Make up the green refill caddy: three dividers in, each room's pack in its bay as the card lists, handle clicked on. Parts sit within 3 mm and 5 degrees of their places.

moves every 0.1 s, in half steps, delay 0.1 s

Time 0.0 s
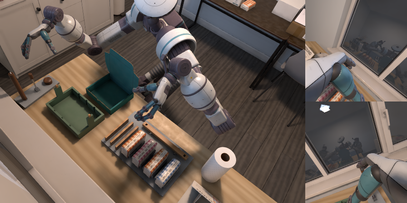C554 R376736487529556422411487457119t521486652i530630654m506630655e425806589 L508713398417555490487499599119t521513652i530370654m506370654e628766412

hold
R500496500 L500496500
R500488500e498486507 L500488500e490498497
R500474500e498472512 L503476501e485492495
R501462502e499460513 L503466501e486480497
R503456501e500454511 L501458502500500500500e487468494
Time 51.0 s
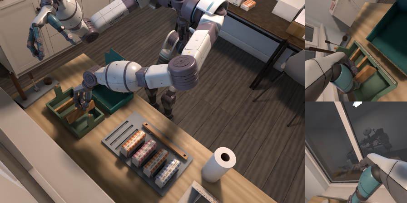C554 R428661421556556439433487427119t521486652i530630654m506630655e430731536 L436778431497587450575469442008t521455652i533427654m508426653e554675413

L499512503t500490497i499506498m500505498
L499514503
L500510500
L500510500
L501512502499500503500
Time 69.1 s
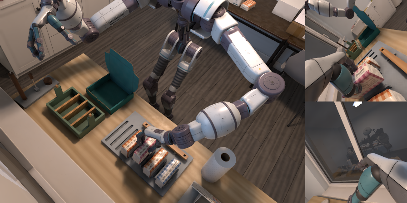C554 R428661421556556439433487427119t521486652i530630654m506630655e430731536 L525773374470593478578511439032t522469653i534416655m510418655e654691414

L467430523
L459416530e489470492
L448410534e480466488
L440414540e472466486
L428430547
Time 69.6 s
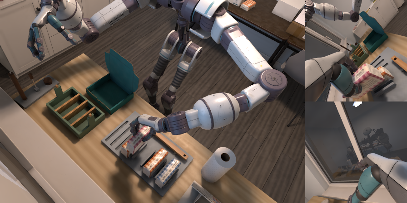C554 R428661421556556439433487427119t521486652i530630654m506630655e430731536 L514753381470593478578511439033t521470654i534416655m509418655e652685412

L419446552
L410468557e435484477
L404484558e426484477
L403494561e419486479
L403496561e416488480
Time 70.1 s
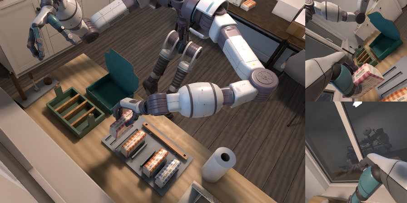C554 R428660421556556439433487427119t521486652i530630654m506630655e430731536 L489743396470593479578511439033t521470654i534416655m509418655e633679406

L405502560e411488483
L403500561e408486487
L402496559e406484491
L405502560e405486494
L405504560e401488498
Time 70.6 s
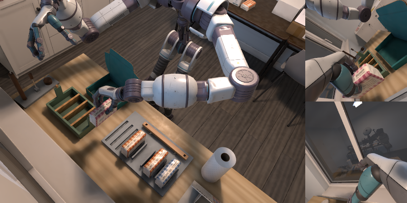C554 R428661421556556439433487427119t521486652i530630654m506630655e430731536 L466743410470593479578511439033t521470654i534416655m509418655e614675403

L405506560e401488503
L406518557498500501500e396494507
L409534555e398504511
L418556550e407518513
L429572544e415528515
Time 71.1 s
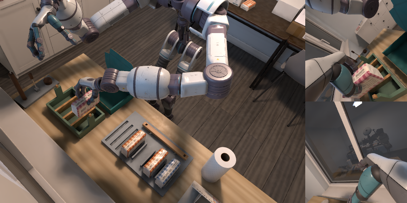C554 R428661421556556439433487427119t521486652i530630654m506630655e430731536 L441748425470593479578511439033t521470654i534416655m509418655e587674403

L442582535e426536516
L452582529e440540515
L473574517e463538512
L489558509
L499530498
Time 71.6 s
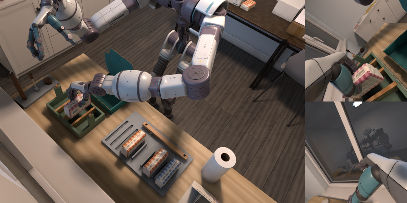C554 R428661421556556439433487427119t521486652i530630654m506630655e430731536 L429768432470593479578511439033t521470654i534416655m509418655e569682407

hold
hold
hold
hold
hold
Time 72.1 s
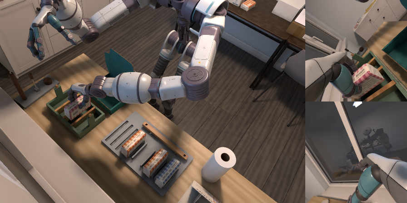C554 R428661421556556439433487427119t521486652i530630654m506630655e430731536 L429770432470593479578511439033t521470654i534416655m509418655e569685408

hold
hold
hold
L503516501
L503534501
L503550501
